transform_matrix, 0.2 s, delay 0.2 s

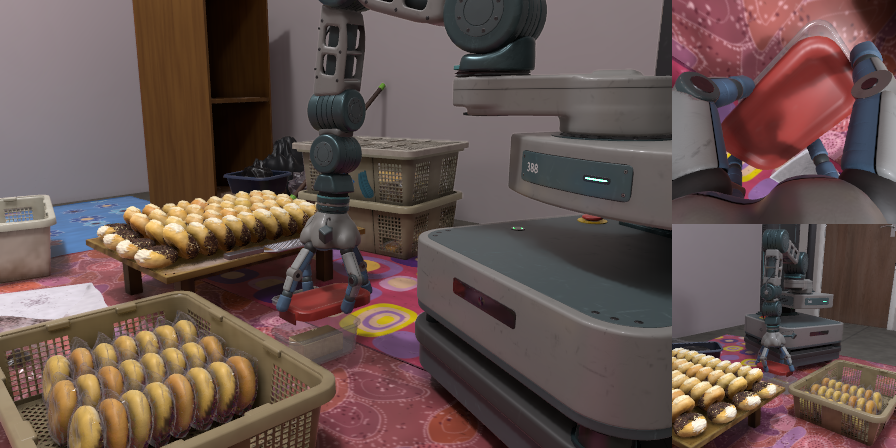R 346 -353 107, 9 3 -100, 34 -94 1, 92, tips 0 -55 157, 98 0 156, 0 56 157, -99 0 156. Camera 658 589 476, -32 -92 -23, -94 33 -1
matrix: 0.936 0.342 0.089 0.346 0.340 -0.940 0.027 -0.353 0.093 0.005 -0.996 0.107; gripper: 0.092; thumb: 0.000 -0.055 0.157; index: 0.098 0.000 0.156; middle: 0.000 0.056 0.157; ring: -0.099 0.000 0.156

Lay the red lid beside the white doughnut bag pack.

matrix: 0.936 0.335 0.109 0.269 0.333 -0.942 0.036 -0.405 0.115 0.003 -0.993 0.109; gripper: 0.077; thumb: 0.000 -0.042 0.155; index: 0.097 0.000 0.156; middle: 0.000 0.035 0.154
